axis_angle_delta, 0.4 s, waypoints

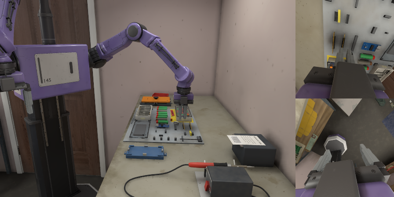R 416 -280 229, 0 0 -100, 0 -100 0, 94. L 559 423 65, -1 0 -100, -77 -64 1, 13. Base. Camera 1125 -410 439, -67 69 -27, 72 70 -1

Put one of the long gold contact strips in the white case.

right position: 0.0 0.0 0.0
left position: 0.9 0.1 -3.1; rotation: 0.37 -0.93 -0.01 0.5
base: 0.0 0.0 0.0
